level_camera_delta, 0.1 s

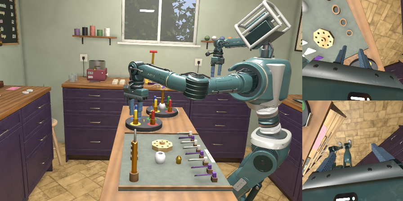R 455 228 1725, 0 100 0, 58 0 81, 110. L -58 342 1111, 0 100 -1, -77 0 64, 36. Base. Camera 1368, 1 24 97, 100 -4 0

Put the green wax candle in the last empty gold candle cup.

R500500500 L502503447499500499500 B500500500
